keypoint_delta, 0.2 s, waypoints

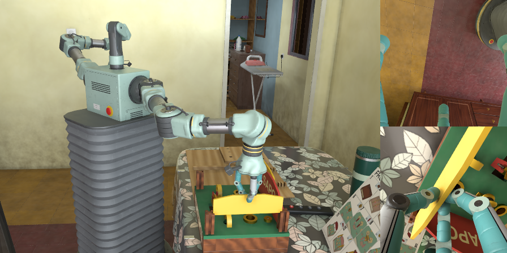R 191 533 953, 0 100 4, -7 -4 100, 1, tips 0 -14 146, 5 4 146, -5 4 146. L -465 399 2139, 0 100 0, 73 0 -68, 142, tips 0 82 147, 71 -41 147, -71 -41 147. Base. Camera 737, 0 30 95, 100 -1 0

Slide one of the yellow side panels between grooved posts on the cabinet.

R495503500508500486506499513t500520489i477486481m522487482 L500500500501500500501500500 B500500500
